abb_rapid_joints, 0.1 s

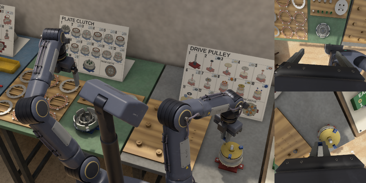R joints -58 34 -87 103 18 66 -2, 408 -293 146, 0 0 -100, -49 -87 0, 14. L joints -15 -5 -21 75 -23 107 -13, 323 391 357, 0 0 -100, 0 -100 0, 110. Torso joints 476. Base. Camera -654 -397 1432, 65 30 -70, 37 -93 -6
T_ROB_R: MoveAbsJ [-57.9,34.4,-86.8,102.6,18.0,66.5,-2.0], vmax, fine, tool0;
T_ROB_R: g_MoveTo 14.4;
T_ROB_L: MoveAbsJ [-15.1,-5.3,-20.6,74.8,-22.9,106.8,-12.8], vmax, fine, tool0;
T_ROB_L: g_MoveTo 110.0;
Set_torso [475.8];
Set_base [0.0,0.0,0.0];

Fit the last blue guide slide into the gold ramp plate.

T_ROB_R: MoveAbsJ [-57.4,34.6,-86.3,103.0,18.2,65.9,-2.1], vmax, fine, tool0;
T_ROB_R: g_MoveTo 0.4;
T_ROB_L: MoveAbsJ [-15.1,-5.2,-20.6,74.7,-22.8,106.8,-12.8], vmax, fine, tool0;
Set_base [0.0,0.1,0.0];
